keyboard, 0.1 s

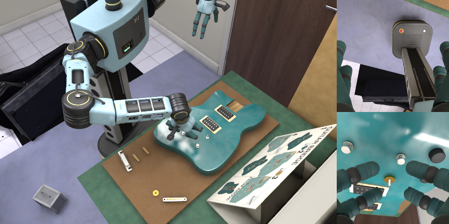R 45 911 601, 14 97 21, -83 0 55, 26, tips 19 -21 109, 19 21 109, -19 21 109, -19 -21 109. L 140 716 1004, 0 100 0, -53 0 -85, 112, tips 19 66 131, 19 -66 131, -19 -66 131, -19 66 131. Base. Camera 1016, -2 80 61, 100 3 0

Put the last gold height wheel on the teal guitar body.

R> a10 f1 s10 i1 q12
